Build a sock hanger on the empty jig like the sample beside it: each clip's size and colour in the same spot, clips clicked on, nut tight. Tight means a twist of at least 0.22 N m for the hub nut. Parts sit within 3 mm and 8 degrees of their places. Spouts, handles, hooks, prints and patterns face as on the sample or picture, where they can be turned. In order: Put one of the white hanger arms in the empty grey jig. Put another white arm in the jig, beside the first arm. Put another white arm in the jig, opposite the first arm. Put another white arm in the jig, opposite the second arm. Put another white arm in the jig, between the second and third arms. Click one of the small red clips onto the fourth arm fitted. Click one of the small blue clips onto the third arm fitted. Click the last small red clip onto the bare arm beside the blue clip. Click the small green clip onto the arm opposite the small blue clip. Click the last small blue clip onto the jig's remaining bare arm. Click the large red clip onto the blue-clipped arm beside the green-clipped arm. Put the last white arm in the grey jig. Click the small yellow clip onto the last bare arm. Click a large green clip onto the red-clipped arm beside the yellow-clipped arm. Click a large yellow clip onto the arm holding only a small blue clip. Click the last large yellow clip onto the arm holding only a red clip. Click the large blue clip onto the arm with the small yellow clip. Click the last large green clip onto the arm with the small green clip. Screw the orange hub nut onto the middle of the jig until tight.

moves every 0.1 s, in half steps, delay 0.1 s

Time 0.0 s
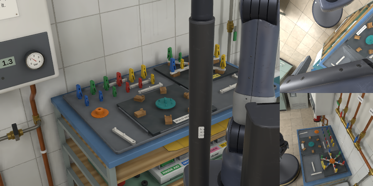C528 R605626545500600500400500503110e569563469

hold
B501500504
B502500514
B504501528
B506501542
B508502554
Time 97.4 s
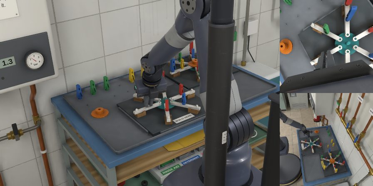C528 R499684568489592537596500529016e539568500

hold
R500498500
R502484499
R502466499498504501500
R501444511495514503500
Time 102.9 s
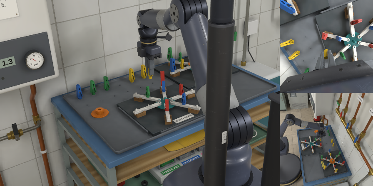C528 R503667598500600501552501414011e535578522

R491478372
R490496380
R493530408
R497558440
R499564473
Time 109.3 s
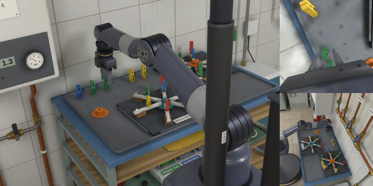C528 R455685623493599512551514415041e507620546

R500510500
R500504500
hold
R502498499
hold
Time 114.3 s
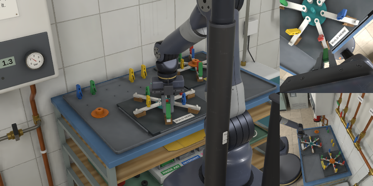C528 R517678544500600499600500501015e549564489

hold
hold
hold
hold
R502502499500500500512
hold
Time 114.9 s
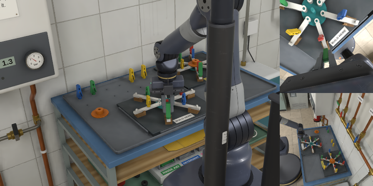C528 R517678544500600498600500501019e549564490

hold
hold
R500498500
R500484500
R501466502
R499446510500504500500
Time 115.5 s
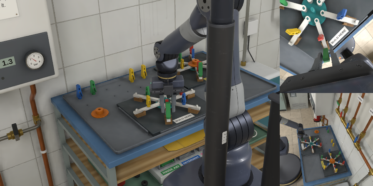C528 R517676544500600499600500501027e550564487

R493434524500508500500
R481454556503516501500
R467484594504526503506
R460506614504532503500
R459510616505536504513
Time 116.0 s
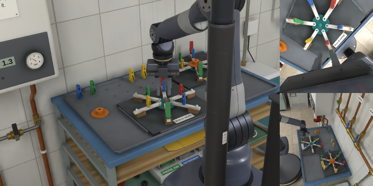C528 R512666559499600500599501486032e545566497

R459510616505540504500
R459512616505542504500
R459512616507542505500
R462510613508542507500
R460510614507542508500
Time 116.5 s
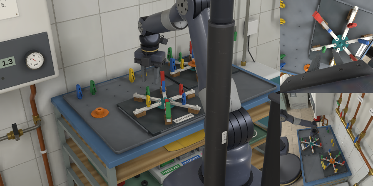C528 R501669591496600506587506451041e535576520

R459510616504542507503
R461510615504540507500
R460510614504536507500
R462510605504532507500
R467508594504526507500
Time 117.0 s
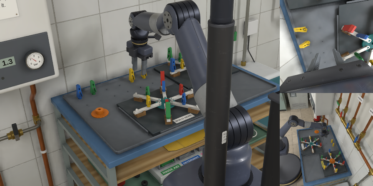C528 R490672622493599510563512423044e527597542

R473506579505520504500
R479502562504514503500
R487500535
R497498511501502502500
hold
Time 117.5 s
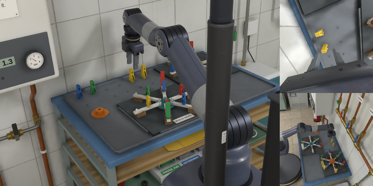C528 R484673638492599513551515415044e522616553

hold
hold
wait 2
R503498496
hold
hold
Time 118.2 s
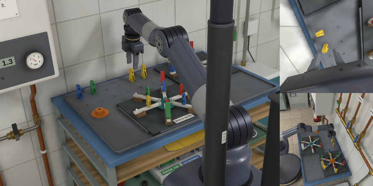C528 R484673638492599513551516415044e523615552

hold
R498520501
R497542504
R496552505
R498548505
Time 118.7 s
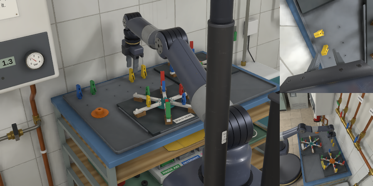C528 R483681639492599513551516415044e522618554

R497536504
R499522503500500500460
R500510500503500501460
R502504499503500501461
R502498499500500500500
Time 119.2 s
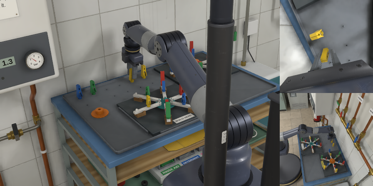C528 R483687640492599514551517415021e521620554

R502500499
hold
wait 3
R504480495500502500500
R505456493500504500500
R507424487498510501500
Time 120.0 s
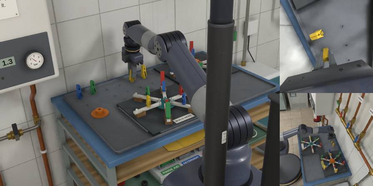C528 R483684640492599514550516415015e522618554

R513406482497516502500
R529400461496520500500
R547406440494526501500
R562430422494530501500
R571464410494530501500
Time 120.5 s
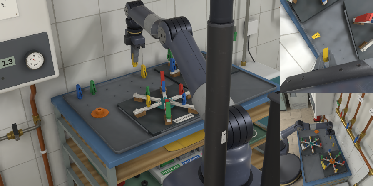C528 R491660630493599512533513406015e529596542

R577486405493530499500
R582494400493534499500
R583496397493536499500
R585496393491536500500
R585498393490536499500
